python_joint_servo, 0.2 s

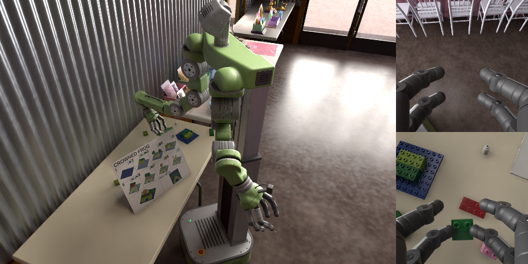R joints 51 -5 40 55 67 -165 -32, 244 -444 117, -40 29 -87, 59 81 0, 44, tips 18 -30 147, 18 30 147, -18 17 145, -18 -18 145. L joints 70 -37 96 73 91 137 -97, 74 605 451, -45 46 -77, 71 71 0, 43, tips 18 30 146, 18 -30 147, -18 -30 147, -18 30 147. Torso joints 814. Base. Camera 487 1104 1279, -24 -76 -60, -95 30 1
right.servo_j([0.883, -0.090, 0.692, 0.961, 1.171, -2.875, -0.550])
right.gripper.move(0.044)
right.move_thumb(0.018, -0.030, 0.147)
right.move_index(0.018, 0.030, 0.147)
right.move_middle(-0.018, 0.017, 0.145)
right.move_ring(-0.018, -0.018, 0.145)
left.servo_j([1.225, -0.653, 1.668, 1.281, 1.580, 2.399, -1.687])
left.gripper.move(0.043)
left.move_thumb(0.018, 0.030, 0.146)
left.move_index(0.018, -0.030, 0.147)
left.move_middle(-0.018, -0.030, 0.147)
left.move_ring(-0.018, 0.030, 0.147)
torso.move(0.814)
base.move(0.000, 0.000, 0.000)

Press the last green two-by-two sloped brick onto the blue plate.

right.servo_j([0.909, -0.136, 0.643, 1.095, 1.070, -2.885, -0.767])
right.move_middle(-0.018, 0.002, 0.139)
right.move_ring(-0.018, -0.003, 0.139)
left.move_index(0.018, -0.030, 0.146)
left.move_middle(-0.018, -0.030, 0.146)
left.move_ring(-0.018, 0.030, 0.146)
